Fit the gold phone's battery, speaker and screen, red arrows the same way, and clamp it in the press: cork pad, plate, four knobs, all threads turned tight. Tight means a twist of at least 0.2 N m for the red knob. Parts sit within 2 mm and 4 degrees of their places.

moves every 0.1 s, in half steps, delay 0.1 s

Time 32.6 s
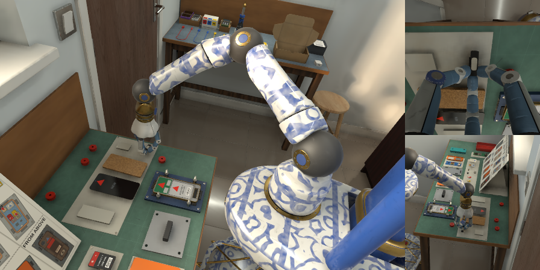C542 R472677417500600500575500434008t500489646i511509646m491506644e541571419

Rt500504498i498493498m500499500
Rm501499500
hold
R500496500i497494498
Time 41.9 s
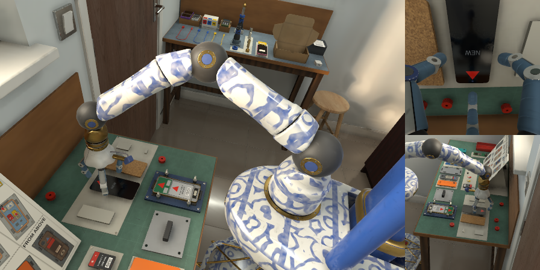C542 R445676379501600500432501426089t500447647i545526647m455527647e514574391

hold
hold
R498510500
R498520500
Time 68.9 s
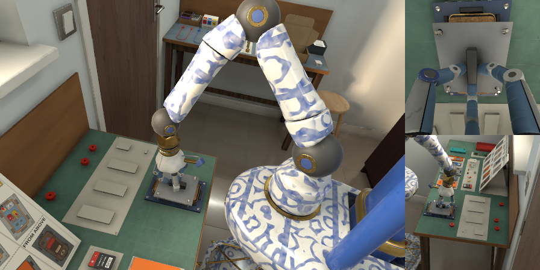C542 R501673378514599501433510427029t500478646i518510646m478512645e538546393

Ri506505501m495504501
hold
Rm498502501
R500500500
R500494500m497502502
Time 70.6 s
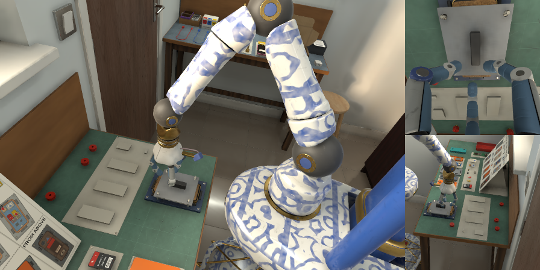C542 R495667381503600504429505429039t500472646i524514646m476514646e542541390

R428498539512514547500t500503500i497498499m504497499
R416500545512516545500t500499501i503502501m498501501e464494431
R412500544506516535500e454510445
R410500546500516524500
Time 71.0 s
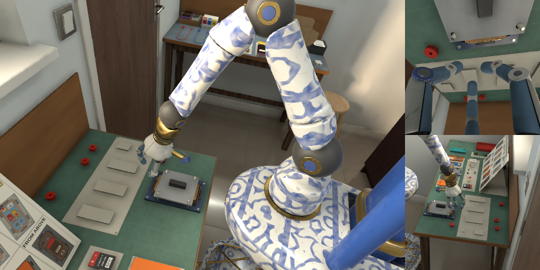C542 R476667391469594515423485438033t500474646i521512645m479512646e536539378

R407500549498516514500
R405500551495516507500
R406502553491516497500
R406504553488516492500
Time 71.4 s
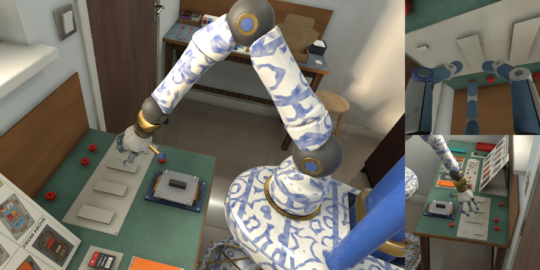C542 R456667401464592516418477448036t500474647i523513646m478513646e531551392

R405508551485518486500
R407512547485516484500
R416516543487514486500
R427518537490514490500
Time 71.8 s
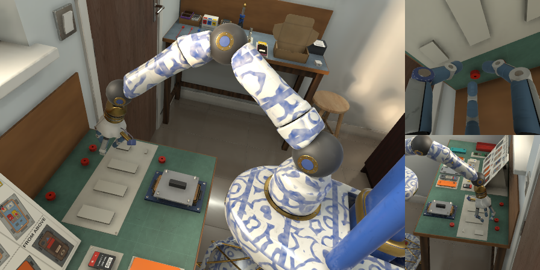C542 R438669411475596511411481459036t500474647i523513646m478513646e524568401

R446522528495510493500
R467524520497506496500
R484514511500504498500
R494504503
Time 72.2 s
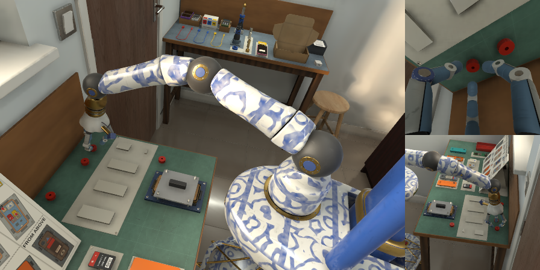C542 R426674417483598506407486467036t500474647i523513646m478513646e513589398

hold
R500500500
hold
R496508501
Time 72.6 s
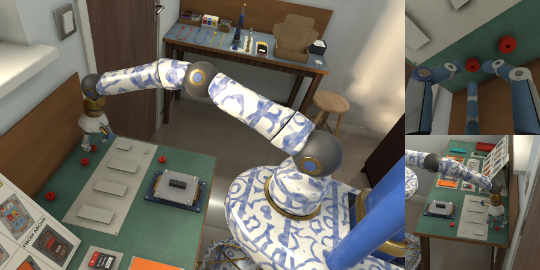C542 R426674417483598507406486468036t500474647i523513646m478513646e513589397

R492518501500500502500
R494522501
R498518502
R500516500
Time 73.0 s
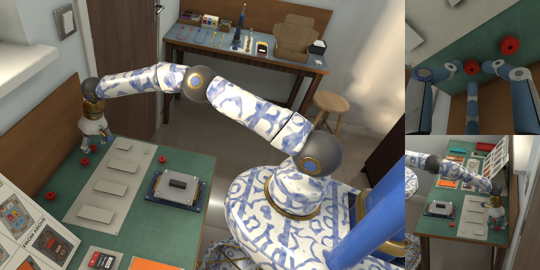C542 R424678417482598507407486468036t500474647i523513646m478513646e511593397

R500514500
hold
hold
Rt500502500i499499500m501499500
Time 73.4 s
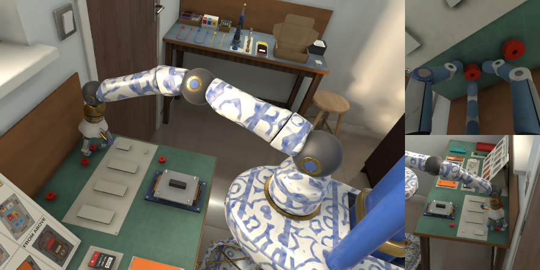C542 R425680417482598507407485468036t500474647i523513646m478513646e511594397

Rt500505500i497498500m504498500
hold
Rt500505500i497498500m504498500
R500500500t500505500i497498500m504498500
Rt500505500i497498500m504498500
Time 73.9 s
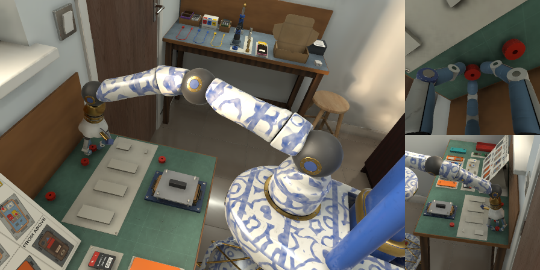C542 R424680417482598507407485468027t500479647i520511646m481511646e511594397

Rt500505500i497498500m504498500
Rt500501500i499500500m501499500
Rt500504498i495497498m505496497
Rt500507496i491495495m509494495
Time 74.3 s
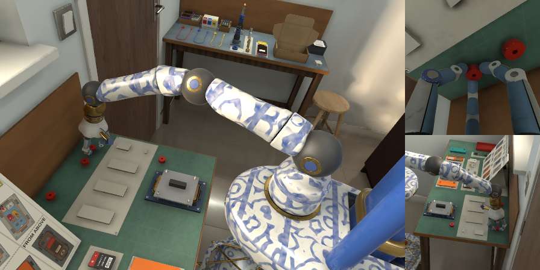C542 R424680417482598507407485468023t500482647i518511647m483510647e511594397

Rt500509495i489494494m511493494
R500496500t500508496i490494495m510494495
R502492500
R504486499
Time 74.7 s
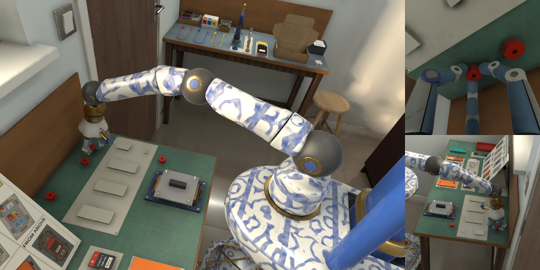C542 R425680417482598507407485468021t500483646i517510646m484509646e511593397

R504482499
R502486498
hold
R500498500
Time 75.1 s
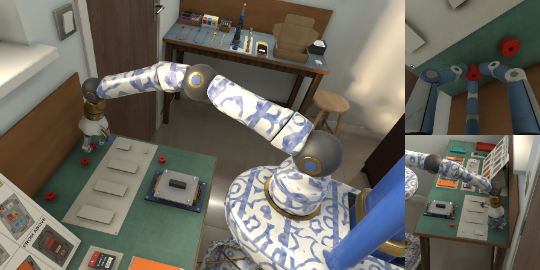C542 R425677417482598507407485468021t500483646i517510646m484509646e512591397

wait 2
R502492500500498500500
R508484497502494502500
R521478492505484503500
R536474488507472503500
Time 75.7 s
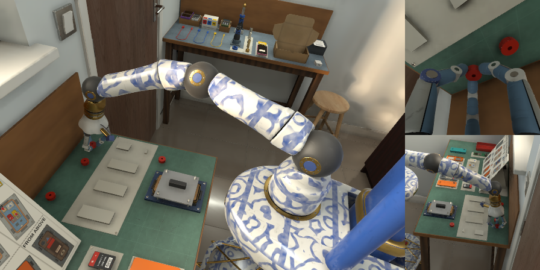C542 R426675417481598508407485466021t500483646i517510646m484509646e513588398

R554472483511458504500e552424534
R569474478515446507500
R584476471520434509500
R596480467526426508500
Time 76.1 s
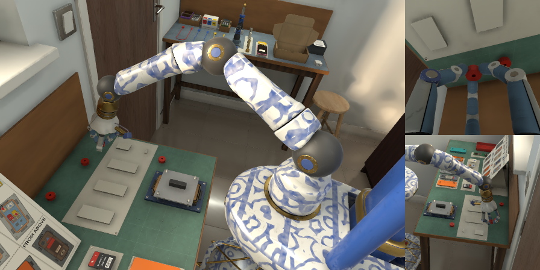C542 R439669413473596510427486433021t500483646i517510646m484509646e528566405

R602482466530424507500
R604486466532422507500e563416475
R605490464533422500500e552424463
R605492464532424495500e542432452
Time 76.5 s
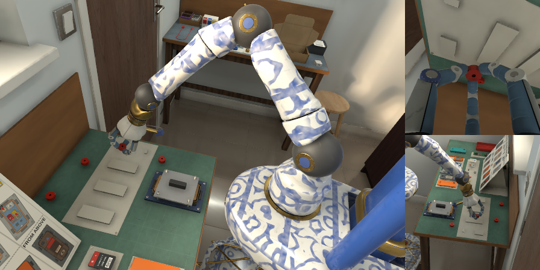C542 R460665406461591512476503403020t500483646i517510646m484509646e541547399

R603492464529424489500
R602494466525424481500
R585498473519434479500
R567500478510446476500
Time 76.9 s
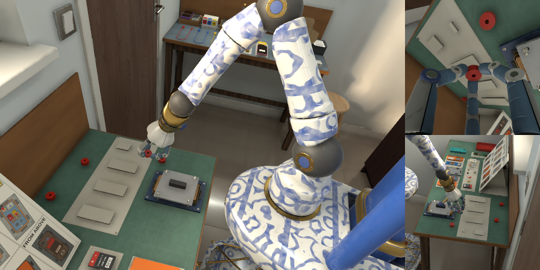C542 R480663399462592510527521406020t500483646i517510646m484509646e549538393

R559500480505450473500
R565498479499444468500
R579498474493430461500
R586498471487424460500
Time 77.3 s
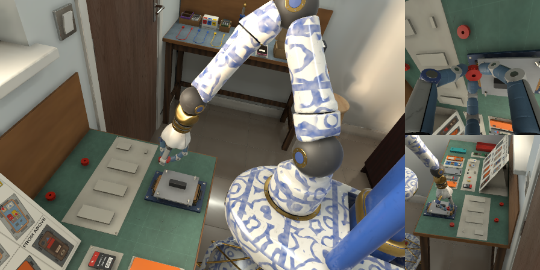C542 R495663394478598503566517427020t500483646i517510646m484509646e560540402

R580498472484428466500
R567500476484440476500
R552504481487456486500
R532506488490472492500
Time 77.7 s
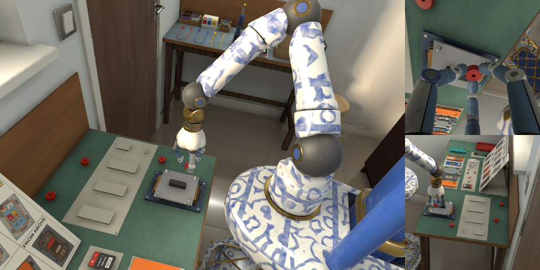C542 R515663388506599489596491474020t500483646i517510646m484509646e570549415

hold
R502500500
hold
hold
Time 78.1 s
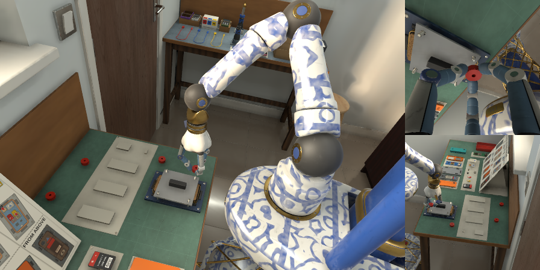C542 R518664387510599486598488482020t500483646i517510646m484509646e570550417

R502512500504500497500
R506526499505498495500
R504528499
R502524500
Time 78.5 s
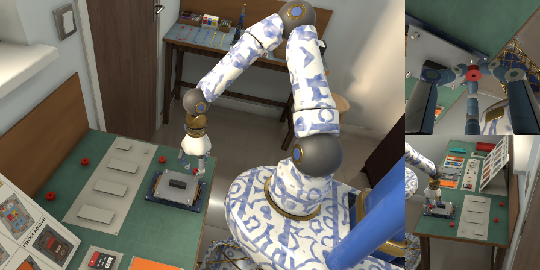C542 R518667387512599488597486483020t500483646i517510646m484509646e568551417

R500520500
R500516500
R500512500e495510507
R500510500i490496496e495510507
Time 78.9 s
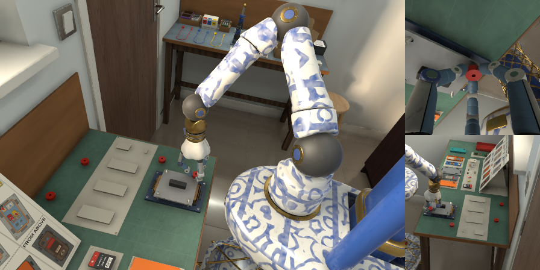C542 R518672387512599488598486483021t500483646i517510646m484509646e565553418

R500506500e497506505
R502504500
hold
R502504500
hold
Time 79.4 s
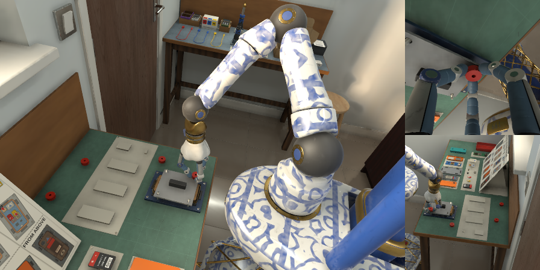C542 R518672387512599489598486483020t500483646i517510645m485509646e564555419

hold
R502502500507502505500t500510496i487494494m512492494
R504500499514506512500i487493494m513492493
R506500499517514513500
R506502499516528511500t500510495
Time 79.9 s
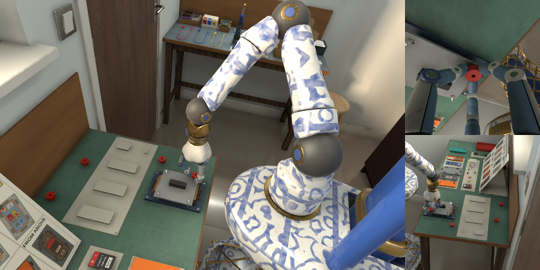C542 R518672387505600496597495477020t500483646i517509645m485509645e563549414

R504502499511558506500
R504502499504590501500e484476468
R502502500502604500500
R502502502502606500500
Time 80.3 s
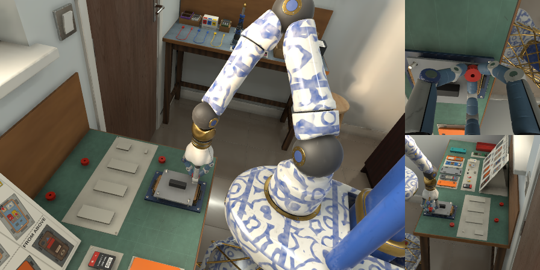C542 R518672387501600501568500427020t500482646i517508645m485508645e559543406

R502502502500606500500
R502502500500606500500e485486474
R502502500500606498500
R502502500500608498500
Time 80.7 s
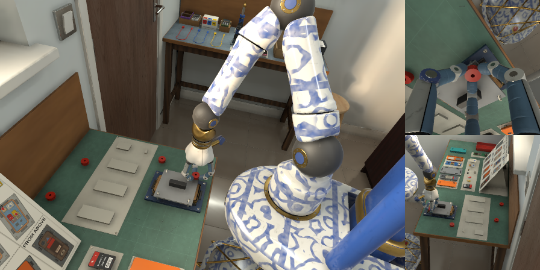C542 R518672387501600501497501400020t500482646i517508645m485508645e556539400

R502502500500608498500t500512494i487495494m512494494
R502502500502606500500
R502502500502606500500
R502502500500606500500
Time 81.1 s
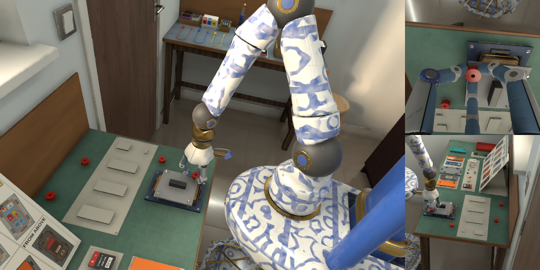C542 R519672387501600501426501433020t500483646i517509645m485509645e552536392

R502502500500606500500
R500502500500606500500e484494476
R500502500500606500500
R500502500500606500500
